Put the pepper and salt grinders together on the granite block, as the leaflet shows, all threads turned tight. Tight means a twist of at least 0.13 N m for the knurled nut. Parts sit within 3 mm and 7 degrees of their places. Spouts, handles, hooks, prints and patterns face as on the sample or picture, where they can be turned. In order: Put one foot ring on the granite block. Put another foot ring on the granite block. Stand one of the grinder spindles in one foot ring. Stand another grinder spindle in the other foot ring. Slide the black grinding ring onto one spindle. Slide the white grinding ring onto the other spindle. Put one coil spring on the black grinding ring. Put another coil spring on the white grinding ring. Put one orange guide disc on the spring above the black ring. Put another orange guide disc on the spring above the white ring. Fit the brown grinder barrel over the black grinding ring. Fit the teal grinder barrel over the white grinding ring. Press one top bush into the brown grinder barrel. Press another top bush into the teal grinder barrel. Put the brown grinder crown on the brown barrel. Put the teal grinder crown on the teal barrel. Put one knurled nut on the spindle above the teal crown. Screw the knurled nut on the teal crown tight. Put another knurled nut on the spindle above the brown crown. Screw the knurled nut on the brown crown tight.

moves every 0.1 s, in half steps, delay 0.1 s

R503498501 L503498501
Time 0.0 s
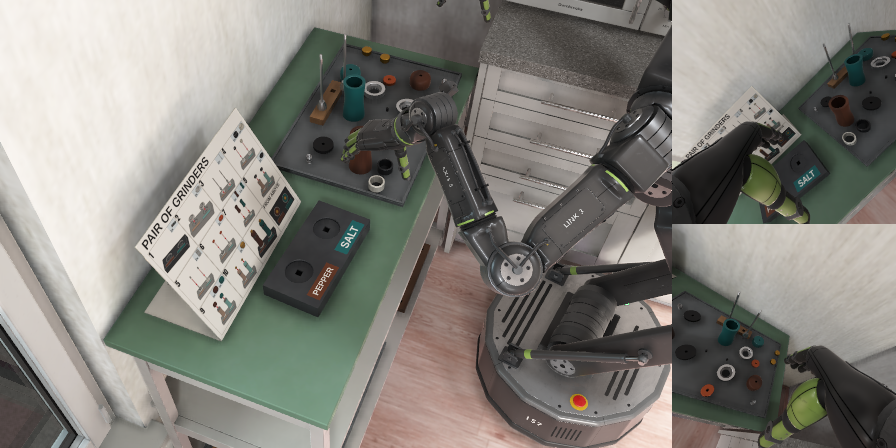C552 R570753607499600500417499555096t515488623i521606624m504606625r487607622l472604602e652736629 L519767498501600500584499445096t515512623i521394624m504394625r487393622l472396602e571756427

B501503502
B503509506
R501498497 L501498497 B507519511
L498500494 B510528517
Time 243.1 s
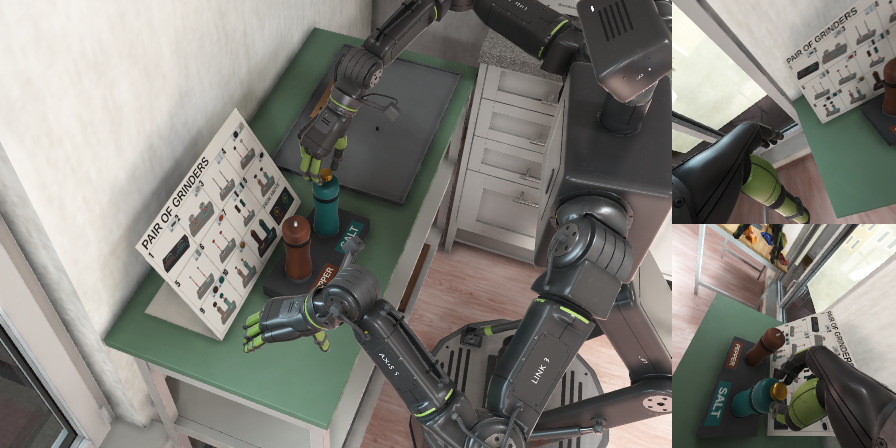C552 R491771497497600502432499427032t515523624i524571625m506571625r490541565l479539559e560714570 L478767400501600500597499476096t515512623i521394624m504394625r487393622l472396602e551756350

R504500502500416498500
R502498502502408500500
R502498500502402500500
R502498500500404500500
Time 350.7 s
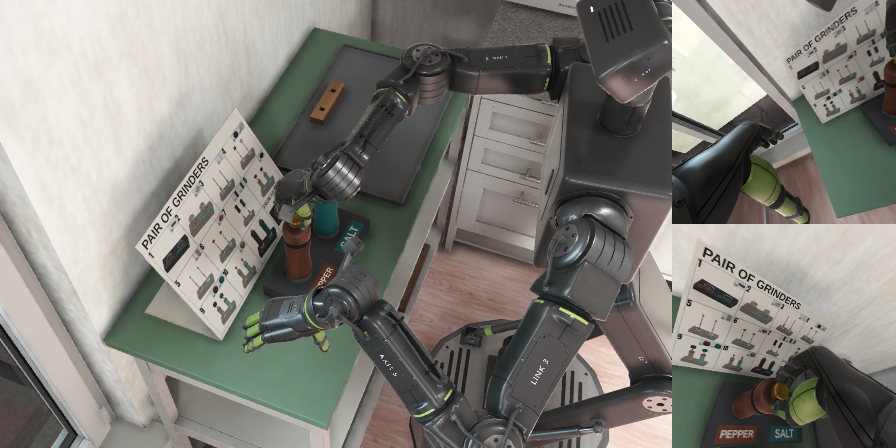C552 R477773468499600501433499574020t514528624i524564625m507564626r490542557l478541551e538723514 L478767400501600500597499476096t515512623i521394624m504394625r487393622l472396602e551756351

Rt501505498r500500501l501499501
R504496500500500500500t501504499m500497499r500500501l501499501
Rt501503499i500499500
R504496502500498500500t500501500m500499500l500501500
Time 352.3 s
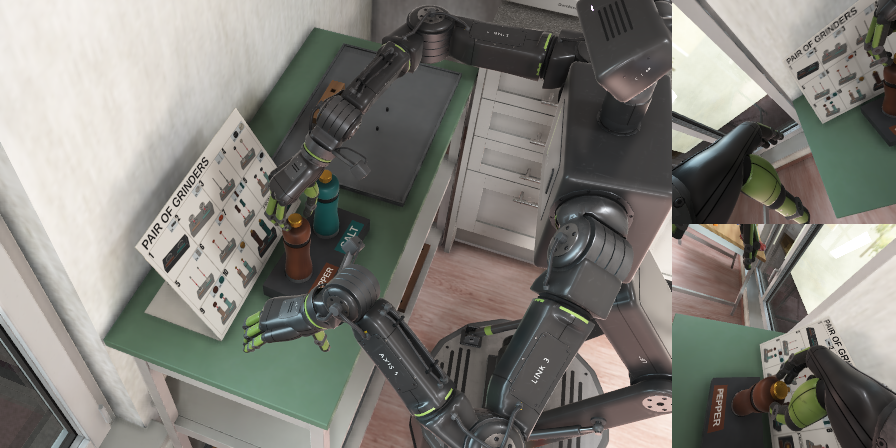C552 R477772469498600502418500442033t515522624i524570625m507571625r490541564l478540559e543724543 L478767400501600500597499476096t515512623i521394624m504394625r487393622l472396602e551756351

R502498502500420498500r500500501l500499501
R502500502500418500500e487522460
R502500502500416500500
R502500500500426500500
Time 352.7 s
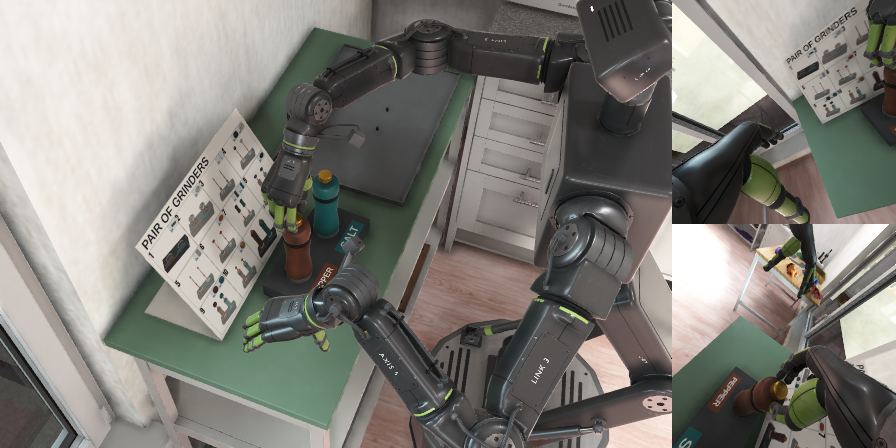C552 R476772469498600502466501406033t515522624i524570625m507571625r490541566l478539560e542729540 L478767400501600500597499476096t515512623i521394624m504394625r487393622l472396602e551756351

R504502500498444500500e486498436
R504502502500464500500
R504498504500484502500
hold
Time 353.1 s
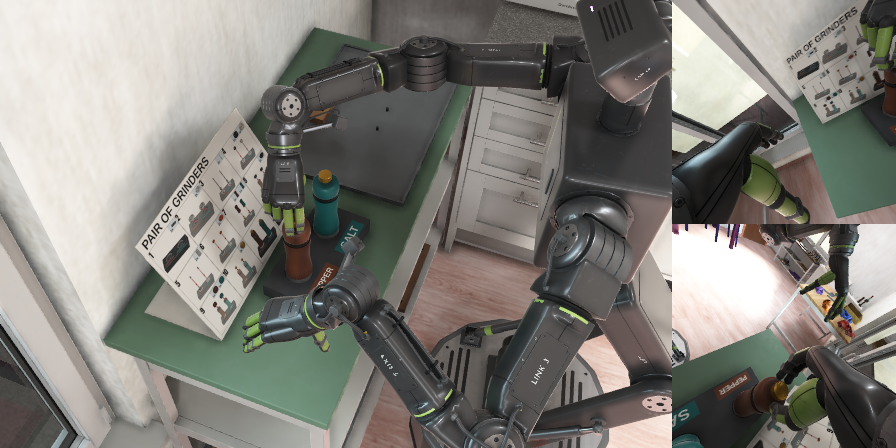C552 R476773469499600501502501400033t515522624i524570625m507571625r490541566l478539560e539729528 L478767400501600500597499476096t515512623i521394624m504394625r487393622l472396602e551756350

R504498504500500500500
hold
hold
R502498498500502500500t500505500i499495500m500496500e500488496
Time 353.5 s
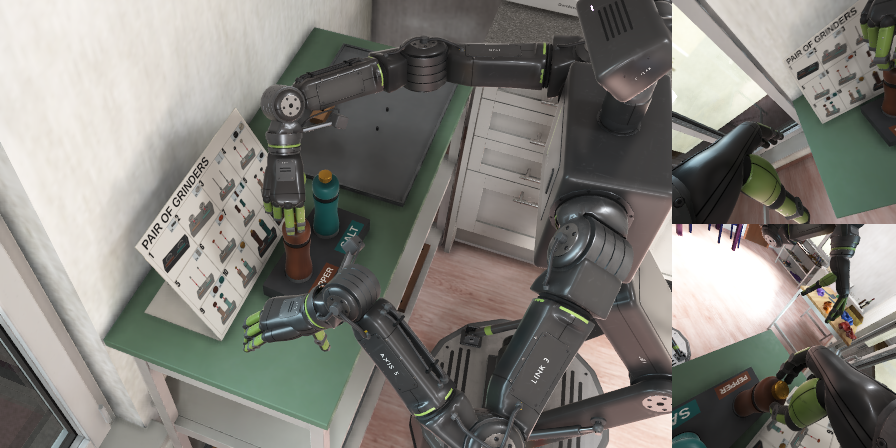C552 R477773469498600500503500400033t515522624i524570625m507571625r490541566l478539560e539729528 L478767400501600500597499476096t515512623i521394624m504394625r487393622l472396602e551756351

R502498498500504500500
R502496502500506502500t500505500i500495500m500495500
R504496502500510500500t500504500i500497500m500495500
R504498504500528500500m500499500
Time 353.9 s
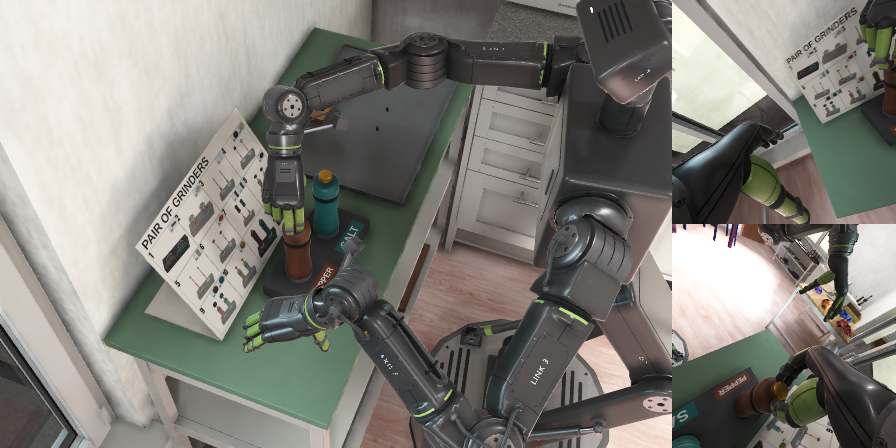C552 R476773469498600501499501400023t515527624i524565626m507566625r490541566l478539560e539728529 L478767400501600500597499476096t515512623i521394624m504394625r487393622l472396602e550756351

R504498502500548502500t501507498i499496499m499498499r500500498l501501498
R504498504500564502500t502509497i499496498r500500497
R504498502500576502500t502510497i499493498m500495498l501500497e512468550
R502496500500578500500t502509498m500496499r500500497l501500497
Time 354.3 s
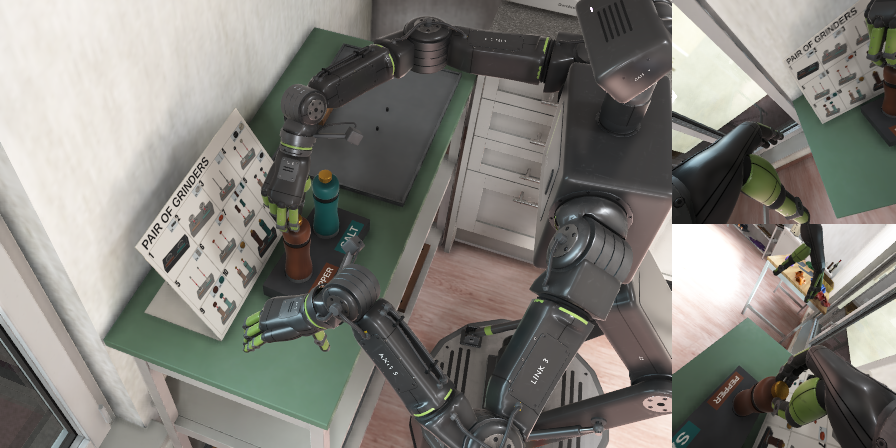C552 R476773469498600502461501408020t514530624i524565625m506565625r490541563l479540558e542727539 L478767400501600500597499476096t515512623i521394624m504394625r487393622l472396602e550756351

R502496500498574500500t502510498m500495499r500500497
R504498500498574502500t502513497i499492498r500500497l500500498e500466498
R504498500500578502500m500495498r500500497l500500498e496500488
R504496500498582500500l500500498e489520474
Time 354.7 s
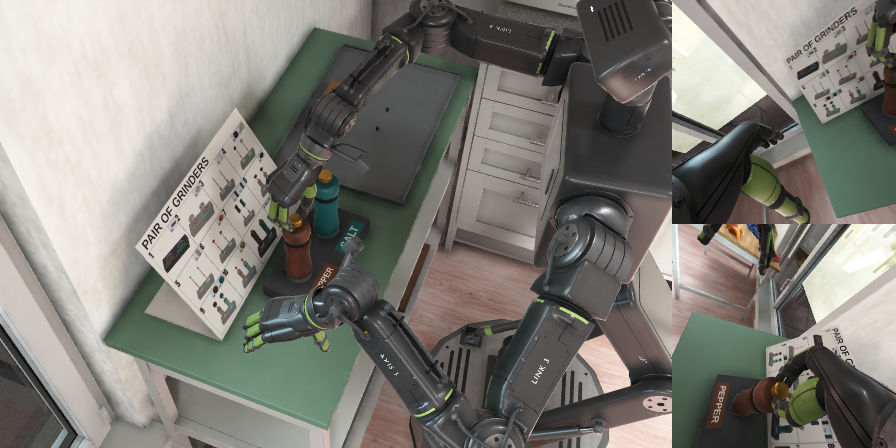C552 R477773469498600502418500443019t514530624i524564625m506564625r490540560l479539555e543718543 L478767400501600500597499476096t515512623i521394624m504394625r487393622l472396602e551756351

R502496500498588500500t503512497r500501497l500501498
R502496500500594502500t503511497m500496498l500501498
R502496500500596502500i499493498
R502496500500596502500t503510497r499501499l500501499e485516417
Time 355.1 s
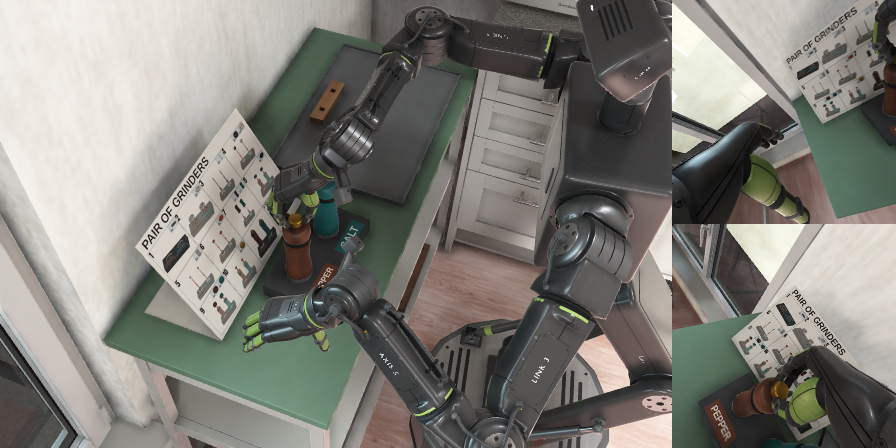C552 R477773468499600502400499507019t514530624i524564625m506564625r491541557l479540552e541719536 L478767400501600500597499476096t515512623i521394624m504394625r487393622l472396602e551756351

R502496500500592500500m500496499
R504496500500588500500r499501499l500501499
R504496502500574500500t503512497i498493498r500501499
R506496502500554500500
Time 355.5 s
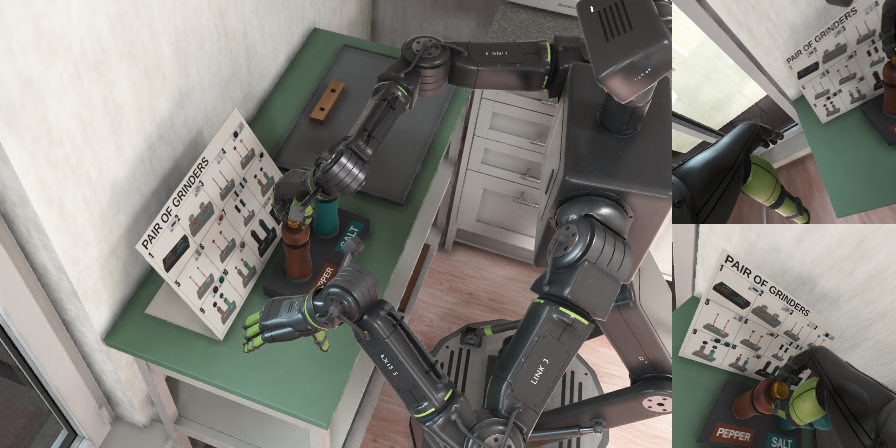C552 R477773468499600501426499567019t514530624i524564625m506564625r490542556l478542551e538722518 L478767400501600500597499476096t515512623i521394624m504394625r487393622l472396602e551756351

R506496502500530500500
hold
hold
Rt503510497
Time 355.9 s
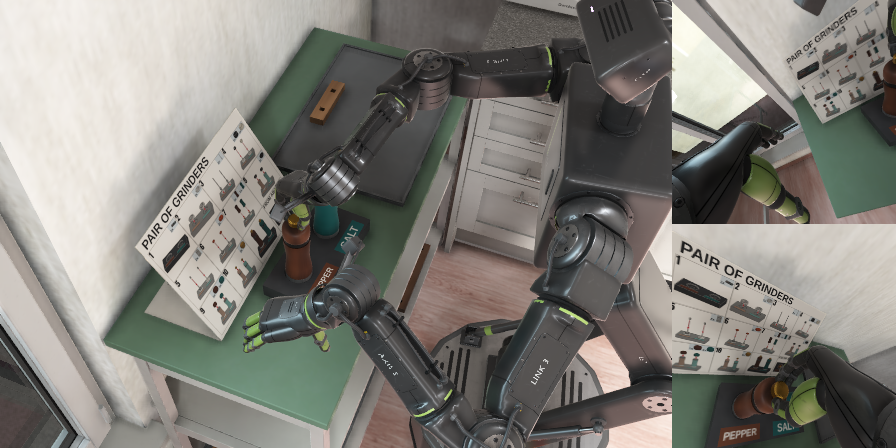C552 R477773468499600501440499580019t515530624i524564625m506564625r490543556l478542551e539723510 L478767400501600500597499476096t515512623i521394624m504394625r487393622l472396602e551756351

Rt502509497i499493498
Rt501504499i500497499m500498499
R502498502500496500500t500499500i500501500m500501500
R502496502500478500500t500498500i500503500m500503500
R504494504500456498500t500496500i500505500m500505500
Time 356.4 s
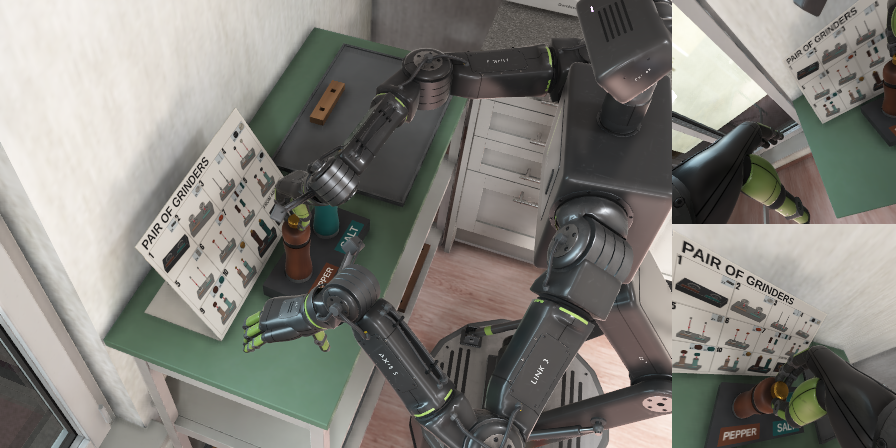C552 R477773468500600501439499579021t515528624i524565625m507564625r490543556l478542551e539723510 L478767400501600500597499476096t515512623i521394624m504394625r487393622l472396602e551756351

R504494504500434498500t500495500i500506500m500506500r500498502l500499501e501490568
R502494504500418500500i500504500m500504500r500498506l501498505
R502496504500408500500r500499505l500499504
R502498502500404498500r500500503l500499503e513502582 Le500502498
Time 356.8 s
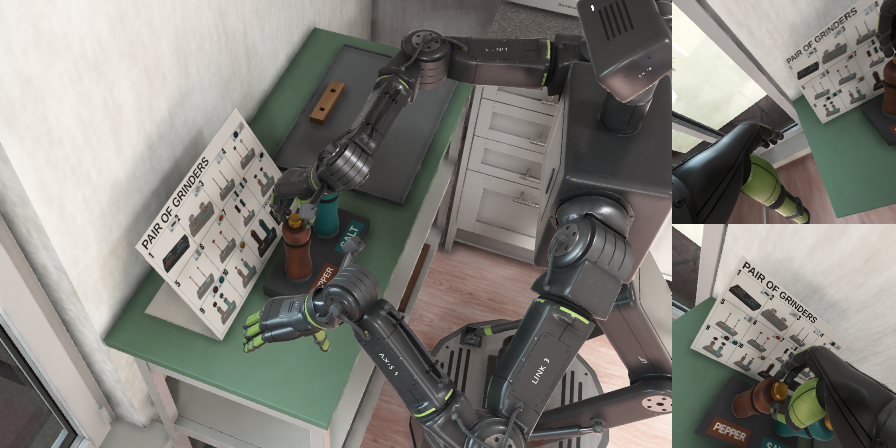C552 R477772468499600502410499543032t515524624i524571625m507571625r490541558l478540553e539721524 L478767400501600500597499476096t515512623i521394624m504394625r487393622l472396602e551756351

R502498502500404498500r500500502l500500502
R502498502498406498500r500500502
R502498502498410498500r500500502l501500502e514512546
R502498504498416500500r500500502e507506526
